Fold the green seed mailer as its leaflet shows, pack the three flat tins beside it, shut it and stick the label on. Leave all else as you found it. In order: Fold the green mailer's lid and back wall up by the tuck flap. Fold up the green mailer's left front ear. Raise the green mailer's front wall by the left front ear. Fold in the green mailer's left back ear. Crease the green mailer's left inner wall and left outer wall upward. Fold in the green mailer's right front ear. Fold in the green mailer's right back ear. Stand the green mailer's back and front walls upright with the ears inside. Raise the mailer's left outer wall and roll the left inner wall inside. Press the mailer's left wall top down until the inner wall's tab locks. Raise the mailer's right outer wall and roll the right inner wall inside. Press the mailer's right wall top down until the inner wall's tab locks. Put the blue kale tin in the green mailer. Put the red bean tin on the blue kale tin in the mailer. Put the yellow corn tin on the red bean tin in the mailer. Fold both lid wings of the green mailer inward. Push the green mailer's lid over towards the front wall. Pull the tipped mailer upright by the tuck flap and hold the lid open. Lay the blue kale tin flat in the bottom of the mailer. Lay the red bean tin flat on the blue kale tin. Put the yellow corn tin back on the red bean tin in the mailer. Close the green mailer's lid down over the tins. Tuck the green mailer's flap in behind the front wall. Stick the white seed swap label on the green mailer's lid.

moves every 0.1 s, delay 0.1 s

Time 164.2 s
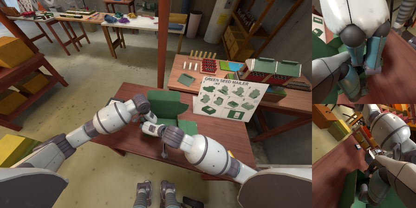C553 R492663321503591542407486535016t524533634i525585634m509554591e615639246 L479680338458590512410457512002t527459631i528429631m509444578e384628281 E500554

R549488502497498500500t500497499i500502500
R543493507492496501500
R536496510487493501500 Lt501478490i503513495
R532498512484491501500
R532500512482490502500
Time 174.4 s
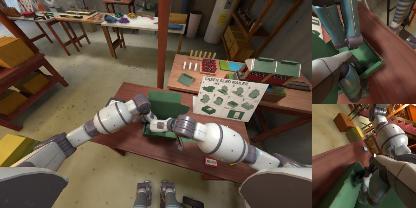C553 R502657323505589545401500511015t524533634i526584635m509554593e629625258 L479681337457589514412456516011t528464633i527422634m509444580e384627282 E500554

R503501500499500500500t500497500i500502500 Lt497498500i500501501m499502510
R516501501493501502500t499495500i499505500 Lt498495500i500504501
R530500502486503505500
R539500504482503506500t500497500 Lt500496500i500505500m500500501
R540500504481503506500 Li500505500
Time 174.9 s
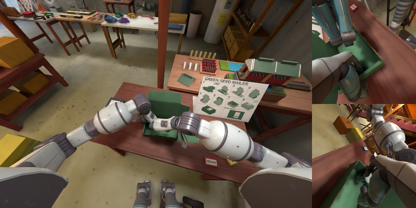C553 R510657322502594533401497514022t524529634i525588635m509554593e639615258 L479681338458589514412456516007t524462633i526423636m508446593e384627282 E500554

R541500504481504506500 Lt500501500i500505500
R542501503481504506500 Lt500504500i501505500
R545503503486501505500 Lt501497498i501504498m500500499
R548506503491499505500 Lt501487495i502510494m500500497
R551509502495498504500 Lt502479491i503515490m500501496
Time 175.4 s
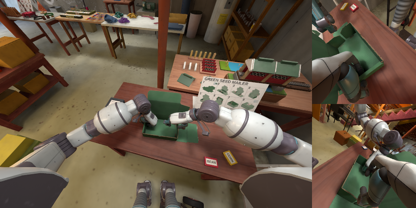C553 R530657323494600506402493520023t524528634i525589635m509554593e652598254 L479681337458590514412456516006t524463633i527428636m508446593e384627281 E500554

R552511502498497503500 Lt502479490i503517489m500500496
R552513502500496503500 Lt503478490i504519489m500500496
R550517501500496503500 Lm500500496
R545526499500497502500 Lm500500496
R539535499500498501500 Lt503479489m500500496
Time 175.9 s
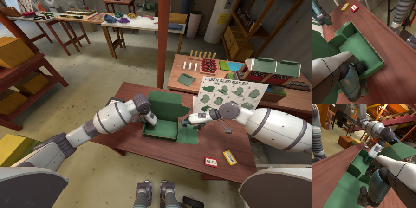C553 R557663324487599502402487515023t524528634i525589635m509554593e662580244 L479681338459590513411457516002t524459633i528429635m508446586e384627281 E500554

R532543498
R524543497 Lm500500496
R513528497
R504510499 Lm500500497
Lm500499497
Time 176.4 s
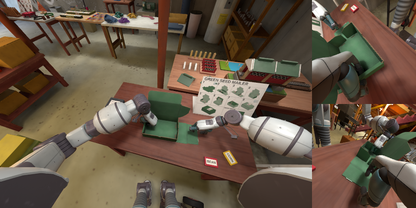C553 R571682323485599501402485513023t524528634i525589635m509554593e662583240 L479681337458590513411457516002t524459633i527429635m508445581e384627281 E500554

hold
hold
hold
hold
R500499500
hold
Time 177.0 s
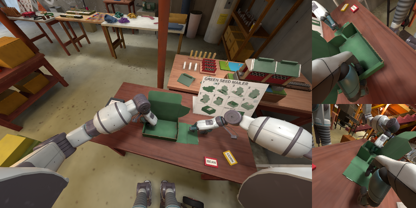C553 R572682323486599502402486513023t524528634i525589635m509554593e662582240 L479681337459590513411457516002t524459633i527429635m508444578e384627281 E500554

hold
hold
R499504499500501500500 L500502500
R498507497 L500503500
R498509496500501500500 L500504500
R498508497 L500505500
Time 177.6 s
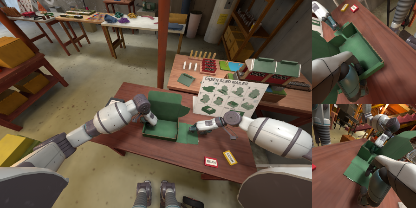C553 R571684322486599502402486514023t524528634i525589635m509554593e662584240 L479681338459590513411457516002t524460633i527429634m508444578e384627281 E500554

R498508497500501500500 L500505500
R498508497500502500500
R498506497 Li503517491
hold
R499505499500500501500
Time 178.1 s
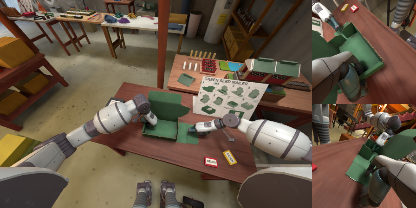C553 R571686321487599502402487516022t523529632i525589635m509554593e662584240 L479681338459590513411457516003t525460633i528430634m508444578e384627282 E500554

Rt502498502
hold
R498504500t503497503
R495504500
R492503501t503497503e498504503
R490503501500500503500e498505503
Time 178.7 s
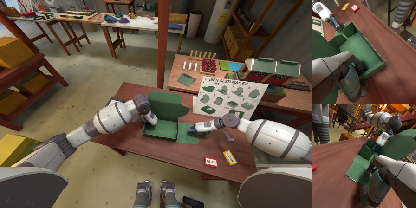C553 R570686321487599502402487516023t524528632i525589635m509554593e662584240 L479681338459590513411457515003t525460633i529430634m508444578e384627281 E500554

R490503501501500505500
R494500500501500510500
R496497499502500515500t501499502
R497495499503500518500
R497494500503500518500t501501500
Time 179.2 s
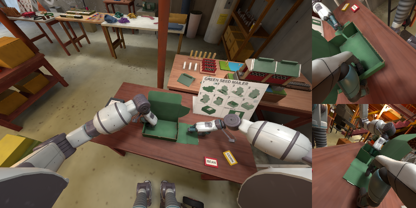C553 R567684321474596504405473515026t525525635i525589635m509554593e661585238 L479681338459590513411457515003t525460633i529430634m508444578e384627281 E500554

R497491501503501517500t501503499 Lt503478488
R496488501502501515500t500505498
R493487501501500506500t499506497
R490486502499500497500t499507497
R488485502498500489500t498508497
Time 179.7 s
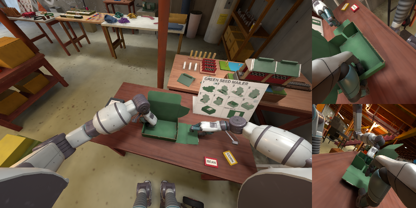C553 R566678322456590507411456514028t526523635i525589635m509554593e660588232 L478681338459590513411457515003t526461633i529430634m508444578e383627281 E500554

R486485502497499484500t498508498
R485485503497499482500t498508498
R484486504497500483500
R485487504498501487500
R486488503499500491500t500498501e498500515
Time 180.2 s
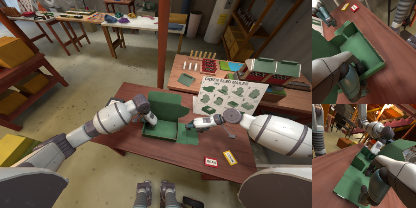C553 R561671322484599502403483516019t524532632i525589635m509554593e663579241 L479681338459590513411457515003t526461633i529430634m508444578e384627281 E500554

R485490503t500496502
R482493504500500499500
R479496504500500501500
R477497504500500502500
R475496504501500503500t501499500
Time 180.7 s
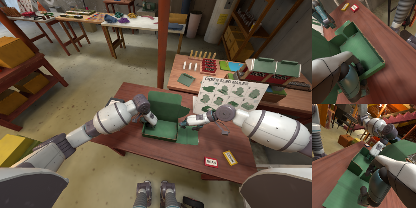C553 R551667324489599502402488516022t523529633i525589635m509554593e661583247 L479681338459590513411457515003t526461633i529430634m508444578e384627281 E500554

R474494504501500504500
R474493504501500505500
R475493505500500505500
R484496503
hold
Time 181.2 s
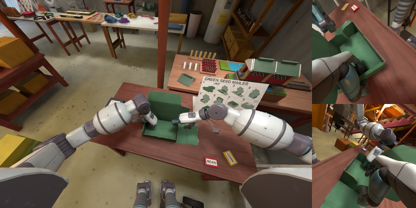C553 R538663326481598502403481516023t524528633i525589635m509554593e656591251 L479681338459590513411457515003t526461633i529430634m508444578e384627281 E500554

R500500500501500501500
hold
hold
hold
R519505496
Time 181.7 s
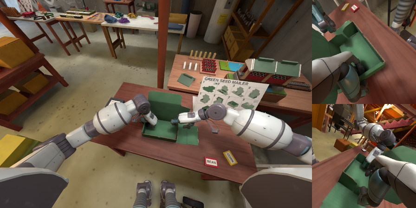C553 R537663326481598503403480516023t524528633i525589635m509554593e656592251 L479681338459590513411457515003t526461633i529430634m508444578e384627281 E500554

R538510491500501501500
R548512488500501502500 L500504499
R547513488500501502500
R545517490500501502500
R540522491
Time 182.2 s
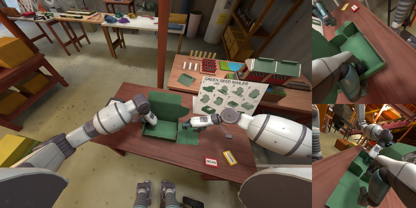C553 R557668321478598504404478517023t524528633i525589635m509554593e662580242 L479681338459590513411457515003t526461633i530430634m508444578e383627281 E500554

R531530493 L500506499t504477488i501516492
R521535496 L500507499
R511529498e496511499 L500508500
R503517500 L500509500
R500510502 Li502513494
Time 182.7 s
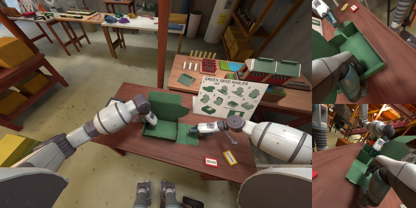C553 R569683319477597504404477517023t524528633i525589635m509554593e663580237 L479682338459590513411457516003t526461633i528431633m508444578e384628281 E500554

R499511500 L499508500t501477489i503516491
R499507501
hold
hold
R495503503500500499500t500499501
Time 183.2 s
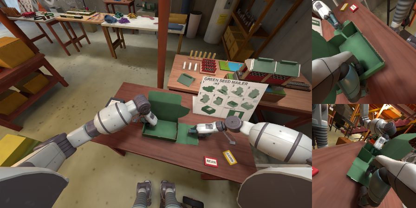C553 R569685319479598504404478517023t524528633i525589635m509554593e663582238 L479682338459590514411457516003t526461633i528432632m508444578e384628282 E500554

R490504504499500498500
R487503504
R488501503500500501500
R490498502501500507500t499500501
R492495501502500512500t499502500
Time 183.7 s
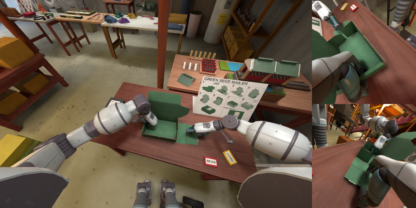C553 R566685320481598503403480517026t525525634i525589635m509554593e661583240 L479682338459590514411457516003t525462633i528433632m508444578e384628281 E500554

R494491501503500515500
R495488501503500514500t498505499
R493486501t498505498
R491485502500500502500t498506498
R488483503498500494500t499507498
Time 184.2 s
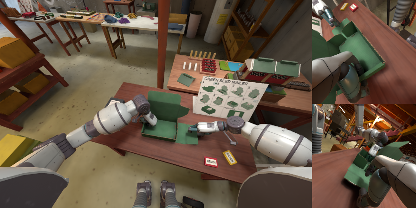C553 R564679320463593507409463516026t524524634i525589635m509554593e661585235 L478683338459590514411457516003t525462633i528433632m508444578e383627281 E500554

R488484503497500489500e506481518
R491489503499500491500t500506499
hold
hold
Rt500504500
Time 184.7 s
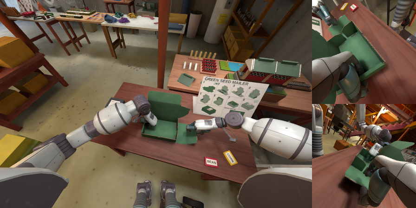C553 R562673320475597505405474517022t524529632i525589635m509554593e664578239 L479682338459590514411457516003t525462633i528433631m508444578e384628281 E500554

R497500501499500500500
R492497501499500496500t500502501
R485493502498500493500
R482491503498500491500t501502501
R482491503498501491500t501502501
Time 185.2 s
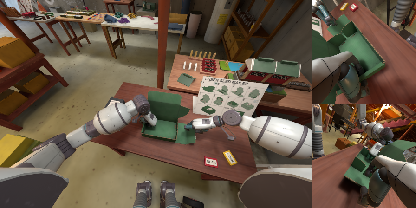C553 R559671321481598503403481517022t523529633i525589635m509554593e664578241 L479682338459590514411457516003t525462633i528433631m508444578e384627281 E500554

R482491504499501494500
R481492504500500497500t501501500
R478493504t502501500
R476494505500500501500
R474494505500500503500
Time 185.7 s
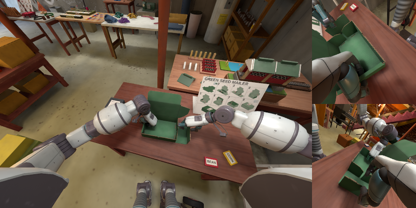C553 R549667323489599502402489518022t524529634i525589635m509554593e661583247 L479682338459590514411457516003t525462633i528433631m508444578e384628281 E500554

R474494505501500505500t501501499
R473493506501500505500t501500499
R475493506501500505500t500500499
R484495504
Rt499499500
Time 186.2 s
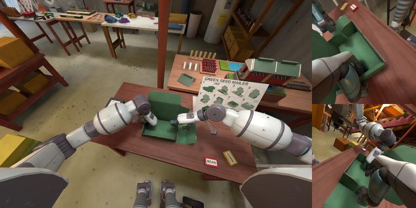C553 R535663325481598503403481518022t525529633i525589635m509554593e656592252 L479682338459590514411457516003t525462633i528433631m508444578e384628281 E500554

R500500500
hold
hold
hold
R518494498500502499500
R536488496499505499500
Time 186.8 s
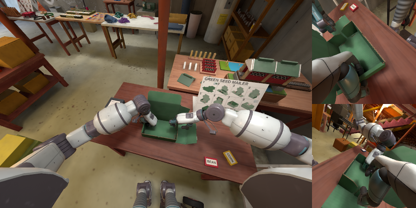C553 R535663325481598503403481518023t524528633i525589635m509554593e656593252 L479682338459590514411457516003t525462633i528433631m508444578e384628281 E500554

R543489496497512503500
R539496497495519508500
R536500497494524511500
R533501495494524511500
R527503493496520509500
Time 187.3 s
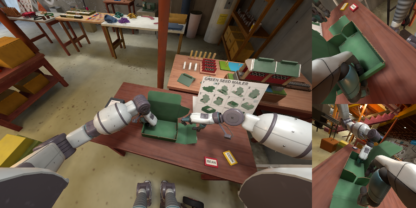C553 R553659323474596503413475543023t524528633i525589635m509554593e666572240 L479682338459590514411457516003t525462633i528433631m508444578e384628281 E500554

R519504494497515507500
R515504494497513506500
R514504494497512505500
R510504495497510504500
R507504497497508504500e501496494
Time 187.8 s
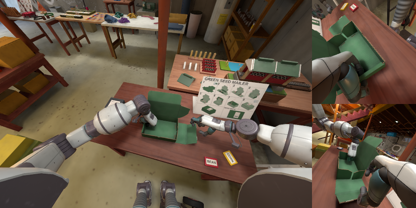C553 R564660320462592506433468568023t524528633i525589635m509554593e669558232 L479682338459590514411457516003t525462633i528433631m508444578e384628281 E500554

R506504498497507504500
R506504498497508503500
R505503498497508503500
R506503498497507504500
R508506498495510505500
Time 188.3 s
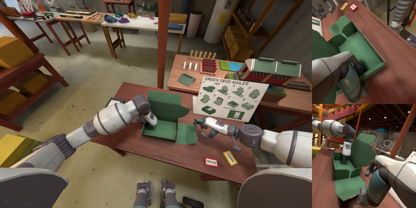C553 R567661318457590507447469579023t524528633i525589635m509554593e669558226 L479682337459590514411457516003t525462633i528433631m508444578e384628281 E500554

R511510498492515507500
R512513499491519509500
R513515499490521510500
R513515499489522511500
R513515499489522511500
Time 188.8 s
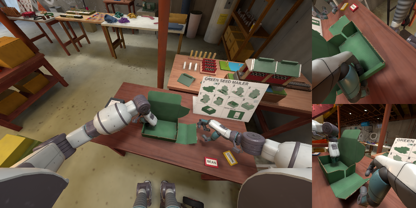C553 R572666317447585508474475593023t524528633i525589635m509554593e667566215 L479682337459590514411457516003t525462633i528433631m508444578e384628281 E500554

R512513500490519509500e495511483
R506508500494511505500
hold
hold
hold
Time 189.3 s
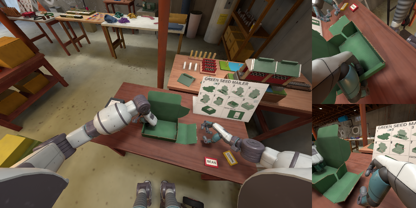C553 R576671317439578512502487599023t524528633i525589635m509554593e665571208 L479682337459590514411457516003t525462633i528433631m508444578e384628281 E500554

R494512503497504503500
R488525505494508506500
R482529506493509506500
R478526506493508504500e494524518
R475520506495506502500e496518523
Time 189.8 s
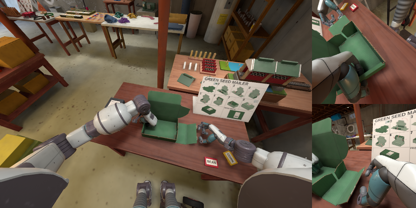C553 R571679318435575512512494599023t524528633i525589635m509554593e663579211 L479682337459590514411457516003t525462633i528433631m508444578e384628281 E500554

R475514505496505501500e496515523
R477509504e497511521
R478504504499501500500e498508520
R481500504e498506517
R485498503e499504513
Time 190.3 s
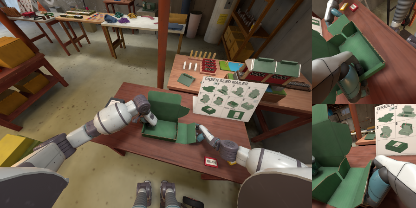C553 R558686321434574513519501598023t524528633i525589635m509554593e661588222 L479682338459590514411457516003t525462633i528433631m508444578e384628281 E500554

R489494503501499500500e501499511
R491489502501498500500e503493512
R493485502502498499500e505489509
R493485501502497499500t501499501
R492486501504494500500
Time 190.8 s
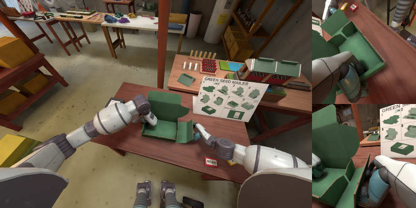C553 R553682322434574513518499598023t524528633i525589635m509554593e661586228 L479682338459590514411457516003t525462633i528433631m508444578e384628281 E500554

R491486503507492500500i500499500
R493489502507493500500
R496494501504496501500t500501500
Ri500499500
R500501501
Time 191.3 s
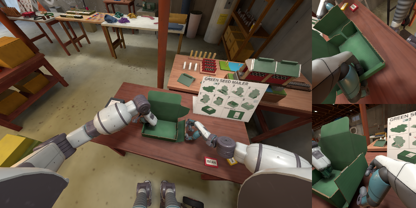C553 R549676323433573513508490599024t524527634i525589635m509554593e662585228 L479682338459590514411457516003t525462633i528433631m508444578e384628281 E500554

hold
R500497501503497500500
R499492502508491499500
R498490502511488499500
R497490502513487500500
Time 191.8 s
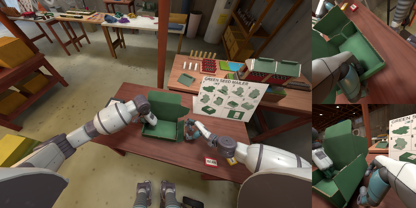C553 R549674323432572513502485599023t524528634i525588635m509554593e662586225 L479682338459590514411457516003t525462633i528433631m508444578e384628281 E500554

R496491502513487500500
R496493502512487499500i500501500
R494494503512488498500
R493495503513488498500
R492496503513487499500e474534483
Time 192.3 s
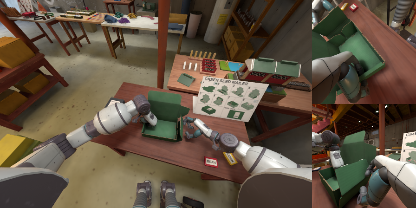C553 R546669324431571513479463590022t524528634i525588635m509554593e653601210 L479682338459590514411457516003t525462633i528433631m508444578e384628281 E500554

R491497503512487499500i500501500e478529492
R490497504512487498500
R489499503512487497500
R489498503512487497500
R490500502511487496500
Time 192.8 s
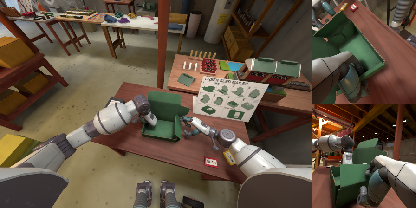C553 R542667325430571513457445572023t524528634i525589635m509554593e641615205 L479682338459590514411457516003t525462633i528433631m508444578e384628281 E500554

R490500502511487496500
R489500503511487496500
R490501504511487496500
R492501505511487496500i500500501
R493502504510488496500
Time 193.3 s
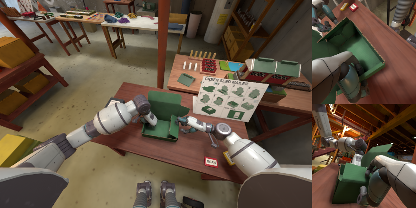C553 R536667327433573512439436546023t524528634i525589635m509554593e637622212 L479682338459590514411457516003t525462633i528433631m508444578e384628281 E500554

R493502503510488496500
R493502500510487495500e500502519
R492502498510487495500e501500518
R494502497507491497500
R497502499503496498500
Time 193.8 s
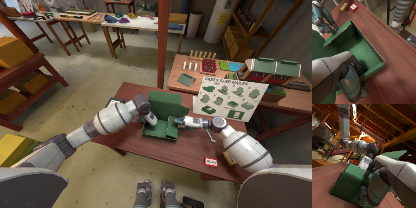C553 R532668327436576512426435516023t524528634i525589635m509554593e635625222 L479683338459590514411457516003t525462633i528433631m508444578e384628281 E500554

hold
hold
R499500500500499499500
R496500501500498493500t500498500i500502500
R493501501500496487500
